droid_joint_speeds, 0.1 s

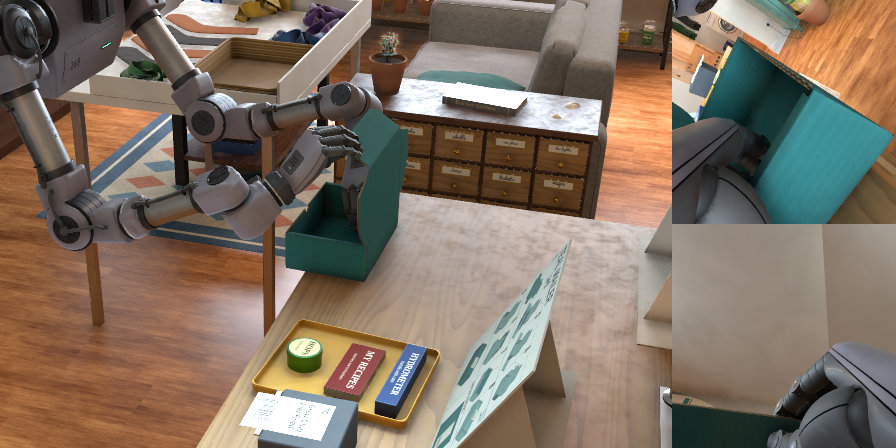R joints 17 3 99 113 -36 -83, 629 -74 1086, 71 70 -9, 12 0 99, 0, tips 16 46 122, 22 60 126, 5 55 125, -11 51 122, -29 52 110. L joints 35 -9 77 29 -92 -93, 624 102 862, 38 -1 -93, 9 100 3, 72, tips 15 -3 124, 24 -90 125, 5 -91 125, -15 -91 122, -37 -91 108. Torso joints 440. Base. Camera 1059 -1665 1781, -24 85 -46, 96 29 2

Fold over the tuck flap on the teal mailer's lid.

[0.28, 0.09, -1.16, 1.33, -1.10, -1.80, 1.00, 0.000, 0.000, 0.000, 0.000, 0.000, 0.000, 0.000, 0.000, 0.000, 0.000, 0.000, 0.000, 0.000, 0.000, 0.000, 0.00, -0.01, 0.00, 0.00, 0.00, 0.00, 0.23, 0.000, 0.000, 0.000, 0.000, 0.000, 0.000, 0.000, 0.000, 0.000, 0.000, 0.000, 0.000, 0.000, 0.000, 0.000, 0.000, 0.000, 0.000, 0.00]
